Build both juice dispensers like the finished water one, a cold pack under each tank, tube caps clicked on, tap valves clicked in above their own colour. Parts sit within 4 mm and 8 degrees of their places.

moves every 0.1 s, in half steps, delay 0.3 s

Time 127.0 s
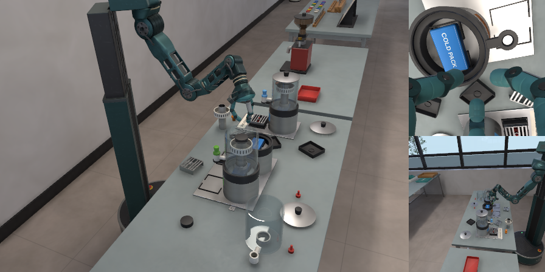C532 R538691587509599493465510593035t500475652i522513652m478513653e482675631

B565495435
B569494433
B570494433
B569494436
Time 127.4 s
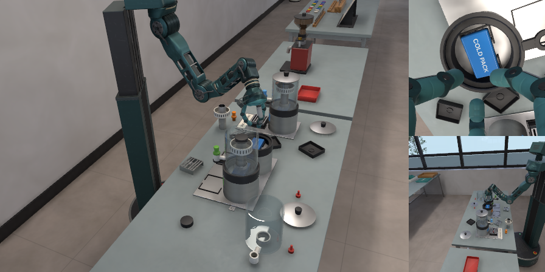C532 R550691571508599491477510597035t500475652i522513652m478513653e501675622

B567494440
B562494445
B555495453
B545496464
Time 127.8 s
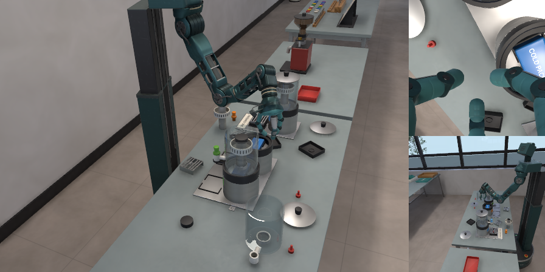C532 R563692546506599490498510599035t500475652i522513652m478513653e523675607

R496498502 B535497474
B523497484
R498496505 B511497495
hold
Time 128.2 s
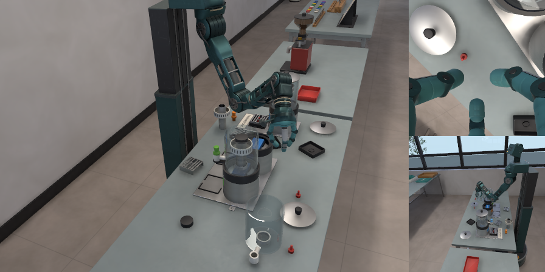C532 R569692529504599490509510599035t500475652i522513652m478513653e536675595

hold
hold
hold
hold
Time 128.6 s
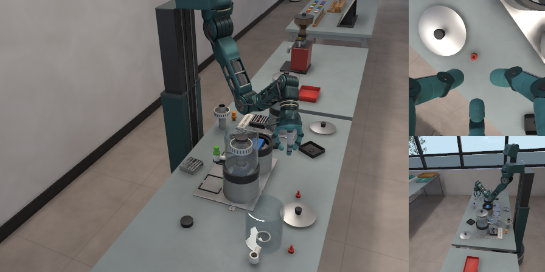C532 R571691528504599489510510599035t500475652i522513652m478513653e539675594

hold
hold
hold
R510524497501496502500 B500500500
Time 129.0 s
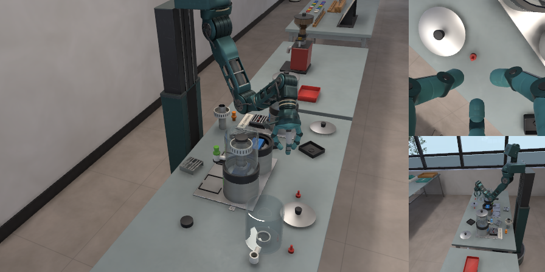C532 R571692527504599489511510599035t500475652i522513652m478513653e538675593

R525554492504490503500
R538584490506484504500
R544598489506482504500
R543606492506482504500
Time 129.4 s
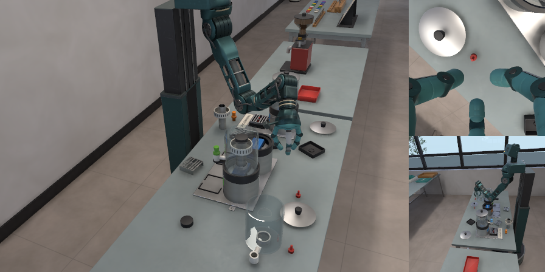C532 R572696526503600491508509599035t500475652i522513652m478513653e538676594

R540606491508482503500
R534600492508486503500
R526590494505488502500
R516572496
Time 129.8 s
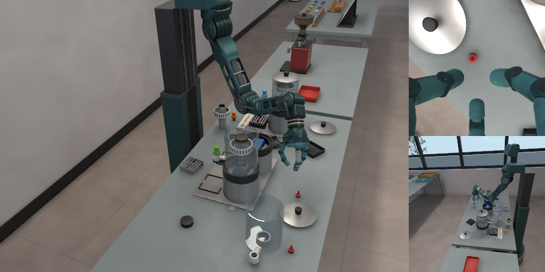C532 R580715525501600496496504600035t500475652i522513652m478513653e540675594

R506552499
R502526499
R500510500500500500500
R500500500
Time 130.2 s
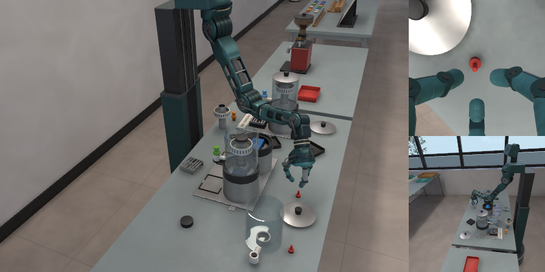C532 R585732524500600500489500599035t500475652i522513652m478513653e541674593

hold
R500502500t500502500i498499500m503498500
R500512500t500505500i496498500m505497500
R500522500i496498500m505497500
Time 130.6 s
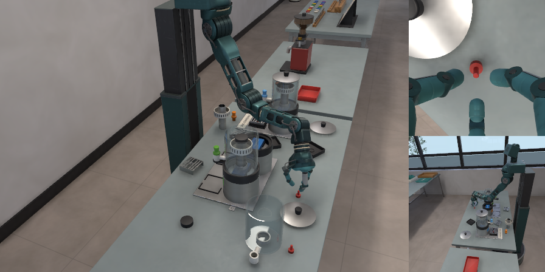C532 R585734524500600500489500599035t500475652i522513652m478513653e541674593

R502526499t500505500i496498500m505497499
R500526500t500505500i496498500m505497499
R500524500t500505500i496498500m505497500
R500522500500498500500t500505500i496498500
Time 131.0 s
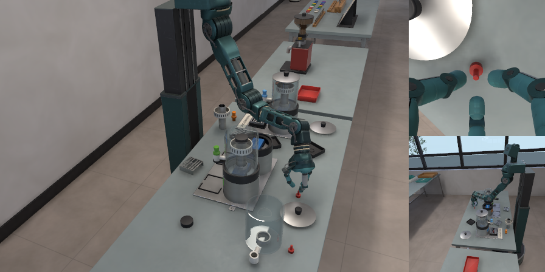C532 R585738524500600500489500599024t500480652i518510652m483510653e542673592

R500518500t500505500i496498500m504498500
R500514500t500505500i496498500m505497500
R500508500t500505500i496497500
Rt500505500i496497500m505497500
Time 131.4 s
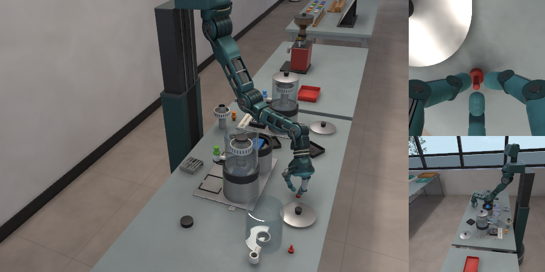C532 R585742524500600500489500599014t500486652i514508652m487507653e542673592

Rt500503500i498499500m503498500
Rt500503498i495497497m506497497
Rt500507495i489494493m511494492
Rt500510494i486492491m514492490
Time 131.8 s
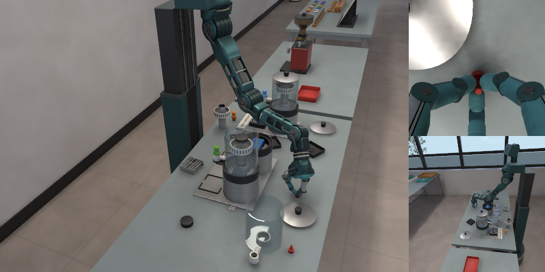C532 R585743524500600500489500599005t500491653i511506653m491505654e542673592

hold
hold
R500474500
R501450506
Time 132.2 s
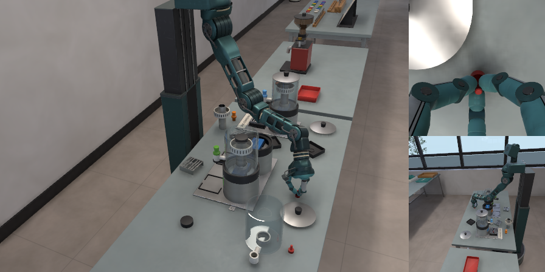C532 R585743524500600500489500599003t500491652i510506652m492504652e542673592

R506444539
R511458580
R514472603501502502500
R515484609
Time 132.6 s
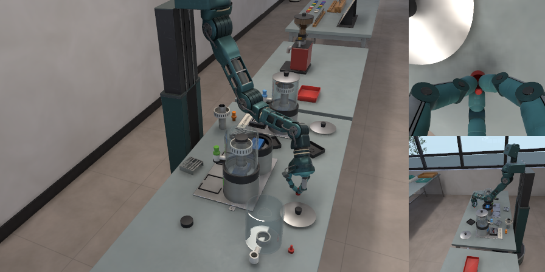C532 R585737524500600500489500599003t500491652i510506652m493504652e541675595

R516490611501500502500
R513494610
R509494610
R502494611501500502500
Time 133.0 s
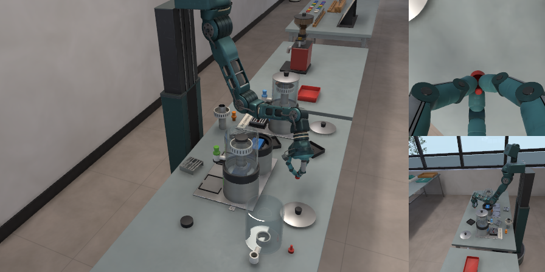C532 R588731545500600499489501599003t500491652i510506652m493504652e537682609

R495494610501498502500
R489496611
R481496608503496501500
R473496606
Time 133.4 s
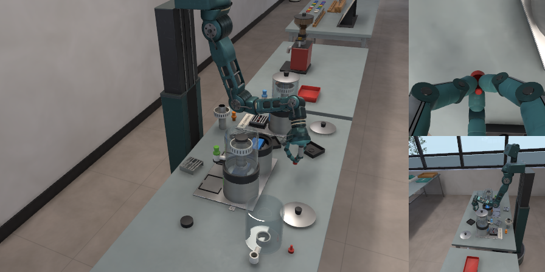C532 R589730568499600499489501599003t500491652i510506652m493504652e531686620

R463496604502496499500
R458496602502496499500
R454498600502496499500
R453500598502496499500
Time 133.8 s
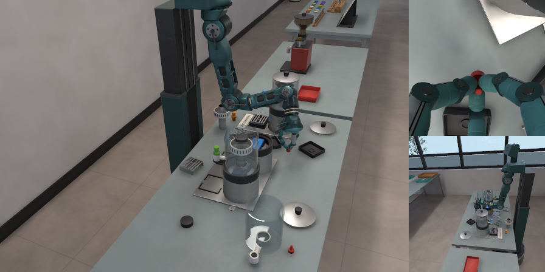C532 R585729590499600499487501599003t500491652i510506652m493504652e521689629

R456506590502494499500
R464514574
R477526548
R489532523
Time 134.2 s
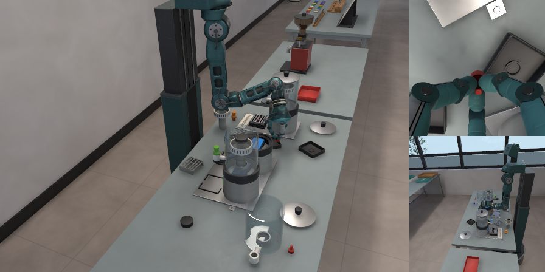C532 R575728611500600499484501599003t500491652i510506652m493504652e508690632

R496524506
hold
hold
hold
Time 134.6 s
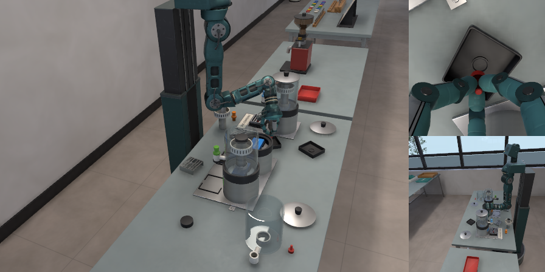C532 R571734619500600500482501598003t500491652i510506652m493504652e503690631

R501502502500498500500
R501508502
R501512502
R500512500
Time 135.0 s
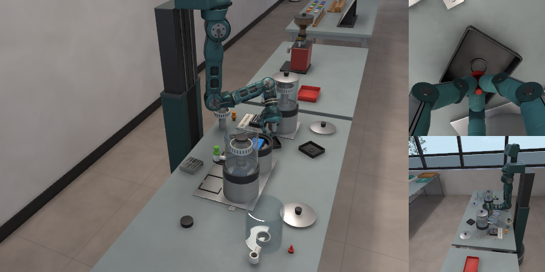C532 R571734619500600500482500598003t500491652i510506652m493504652e503690631

R498512501
R498512501
R500512500i487491491m512493492
R500512500
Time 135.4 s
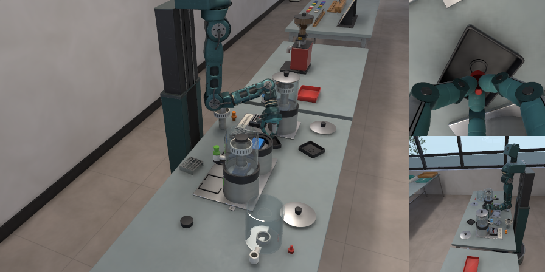C532 R571737620500600500481500598003t500491652i510506652m493504652e503690631

R500512500
R500512500
R500512500
R500512500
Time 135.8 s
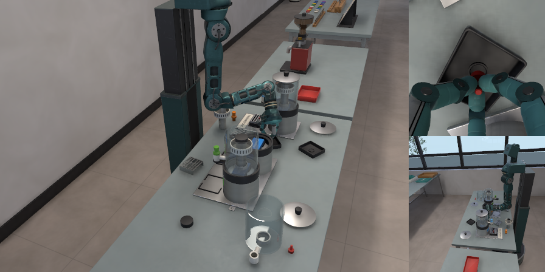C532 R571739620500600500481500598003t500491652i510506652m492504652e502690631

R500512500
R500512500
R500508500
R500504500
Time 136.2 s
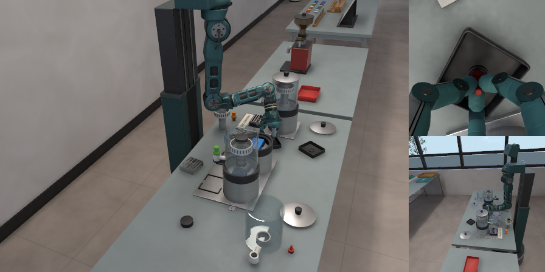C532 R571742620500600500481500598003t500491652i510506652m492504652e502690631

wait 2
Rt500496500i503502500m497502500
hold
Rt500496500i503502500m497502500
Rt500496500i503502500m497502500
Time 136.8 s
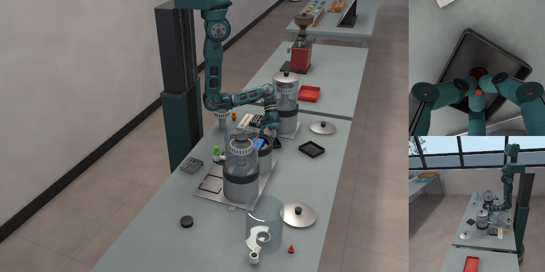C532 R571743620500600500481500598003t500491652i510506652m492504652e502689631

Rt500496500i503502500m497502500
Rt500495500i504502500m497502500
Rt500494501i504503501m497502500
Rt500495501m496502500
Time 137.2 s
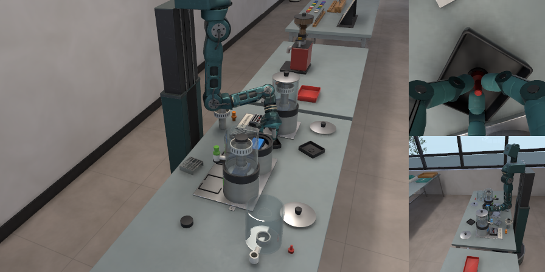C532 R571743620500600500481500598012t500486652i514508652m489507652e502690631

Rm496503501
Rm496502501
hold
hold
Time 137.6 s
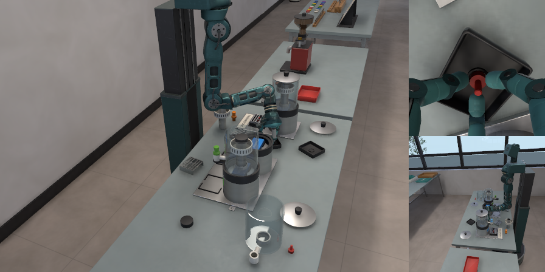C532 R571743620500600500481500598024t500479653i518510652m484509652e502690631

R500476500t500495500i505503500m495503500
R500456500t500489500i509505500m490505500
R500450500t500489500i510506500m490506500
R500462500
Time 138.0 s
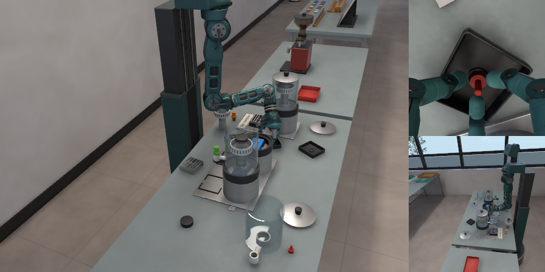C532 R571741620500600500482500598028t500478653i519511652m481511652e502690631

R500478500t500497500
hold
hold
hold
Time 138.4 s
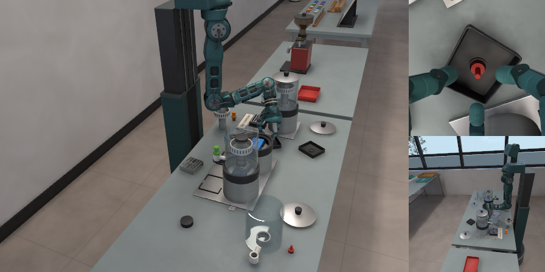C532 R571733620500600500481500598050t500467653i529517652m471517653e503690631

R511490477500504500500
R522478451500508500500
R532464426500510500500
R536458412501512502500
R541456403499512503500
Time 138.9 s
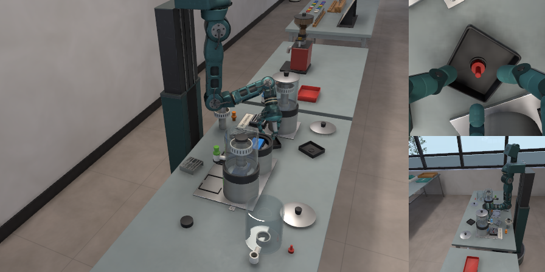C532 R572732617500600500483500599051t500466653i529517653m471517653e506690632

R541456403499512503500
R538454402498512501500
R537454401500512500500
R534456400500512500500
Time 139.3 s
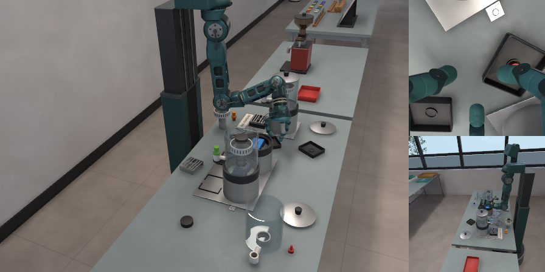C532 R580724599499600501491499600051t500466653i529517653m471517653e521689629

R533456401501512502500
R533456401501512502500
R532454399501512502500
R529456398501510502500
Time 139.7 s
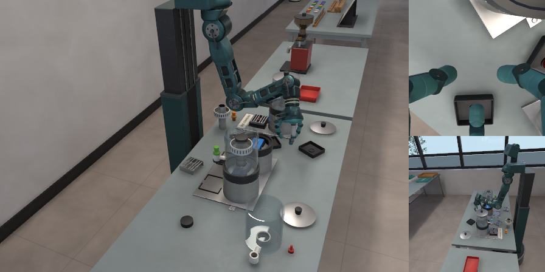C532 R587715578499600502500498600051t500466653i529517653m471517653e536685619

R526454397501510502500
R526456397502510504500
R525456400502510504500
R525458402502510504500
